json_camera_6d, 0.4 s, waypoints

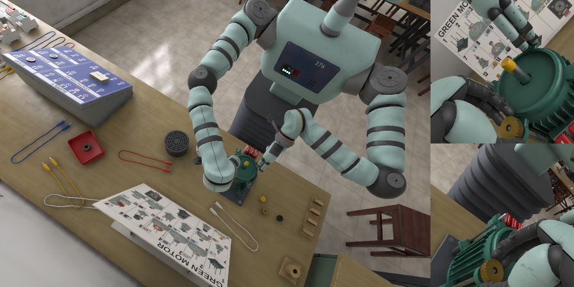R 44 92 733, -14 44 89, 71 -58 40, 26, tips 12 20 105, 20 58 105, 5 58 105. L 174 70 766, -15 43 89, 52 -73 44, 26, tips 13 -20 105, 20 -58 105, 5 -58 105. Base. Camera 1659, 15 -43 -89
{"right": {"position": [0.044, 0.092, 0.733], "rotation": [-0.688, -0.689, 0.229, 0.712, -0.578, 0.399], "gripper": 0.026, "thumb": [0.012, 0.020, 0.105], "index": [0.020, 0.058, 0.105], "middle": [0.005, 0.058, 0.105]}, "left": {"position": [0.174, 0.070, 0.766], "rotation": [-0.843, -0.525, 0.114, 0.516, -0.734, 0.441], "gripper": 0.026, "thumb": [0.013, -0.020, 0.105], "index": [0.020, -0.058, 0.105], "middle": [0.005, -0.058, 0.105]}, "base": [0.000, 0.000, 0.000]}

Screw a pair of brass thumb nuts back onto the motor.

{"right": {"position": [0.044, 0.091, 0.733], "rotation": [-0.688, -0.691, 0.221, 0.709, -0.577, 0.405], "gripper": 0.022, "thumb": [0.012, 0.023, 0.105], "index": [0.020, 0.055, 0.105], "middle": [0.005, 0.055, 0.105]}, "left": {"position": [0.174, 0.069, 0.766], "rotation": [-0.852, -0.513, 0.109, 0.502, -0.739, 0.449], "gripper": 0.021, "thumb": [0.012, -0.024, 0.105], "index": [0.020, -0.055, 0.105], "middle": [0.005, -0.056, 0.105]}, "base": [0.000, 0.000, 0.000]}
